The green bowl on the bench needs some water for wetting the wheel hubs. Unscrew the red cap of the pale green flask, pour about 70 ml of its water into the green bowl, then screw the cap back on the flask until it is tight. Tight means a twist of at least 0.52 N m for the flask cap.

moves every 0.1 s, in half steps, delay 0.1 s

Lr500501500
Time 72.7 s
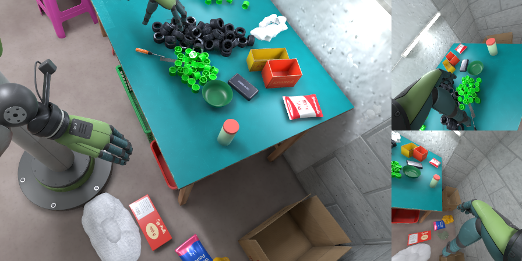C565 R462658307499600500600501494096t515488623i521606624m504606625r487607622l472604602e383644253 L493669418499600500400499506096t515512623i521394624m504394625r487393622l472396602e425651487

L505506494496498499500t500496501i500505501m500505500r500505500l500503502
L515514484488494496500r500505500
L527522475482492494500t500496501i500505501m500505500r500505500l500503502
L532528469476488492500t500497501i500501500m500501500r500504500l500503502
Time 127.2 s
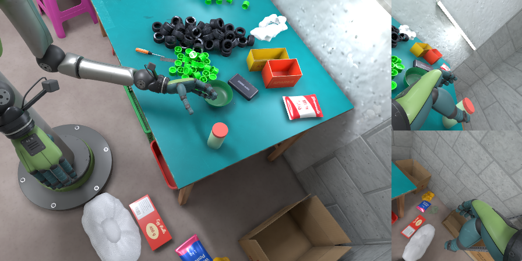C565 R434676301500600500564500423080t515500625i521594626m504594626r487594622l473594607e379618245 L527704367564507423423505437090t515506624i521401625m504401625r487401622l473403606e396705405

hold
hold
hold
hold
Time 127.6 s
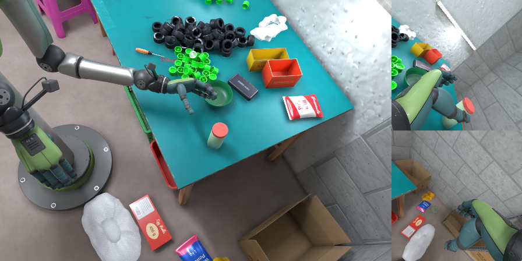C565 R434676301500600500564500423080t515500625i521594626m504594626r487594622l473594607e379618245 L527704367564507423423505437090t515506624i521401625m504401625r487401622l473403606e396705405

hold
hold
hold
hold
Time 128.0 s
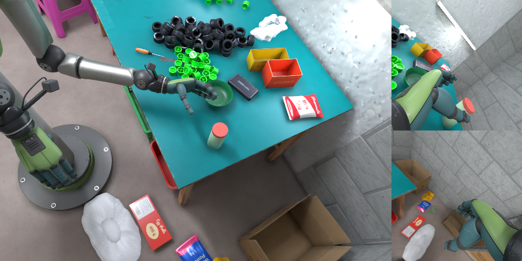C565 R434676301500600500564500423080t515500625i521594626m504594626r487594622l473594607e379618245 L527704367564507423423505437090t515506624i521401625m504401625r487401622l473403606e396705405

hold
hold
hold
hold
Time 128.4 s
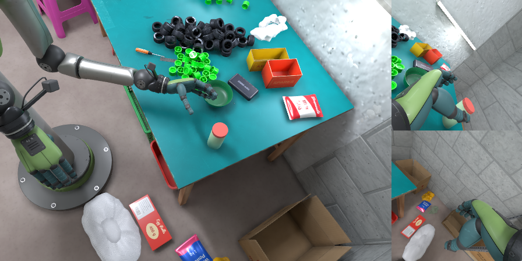C565 R434676301500600500564500423080t515500625i521594626m504594626r487594622l473594607e379618245 L527704367564507423423505437090t515506624i521401625m504401625r487401622l473403606e396705405

hold
hold
hold
hold
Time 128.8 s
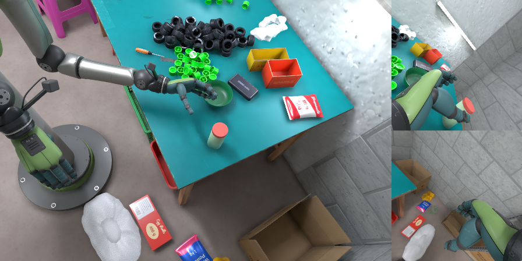C565 R434676301500600500564500423080t515500625i521594626m504594626r487594622l473594607e379618245 L527704367564507423423505437090t515506624i521401625m504401625r487401622l473403606e396705405

hold
hold
hold
hold
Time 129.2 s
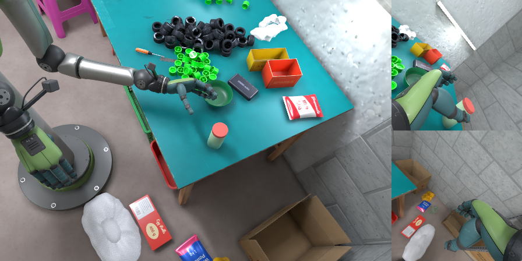C565 R434676301500600500564500423080t515500625i521594626m504594626r487594622l473594607e379618245 L527704367564507423423505437090t515506624i521401625m504401625r487401622l473403606e396705405

hold
hold
hold
hold
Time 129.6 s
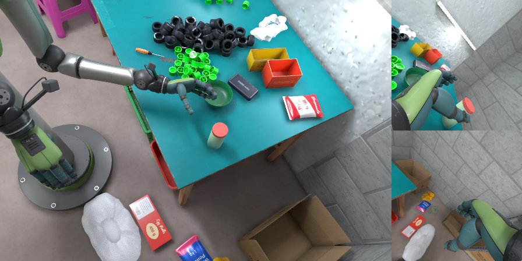C565 R434676301500600500564500423080t515500625i521594626m504594626r487594622l473594607e379618245 L527704367564507423423505437090t515506624i521401625m504401625r487401622l473403606e396705405

done
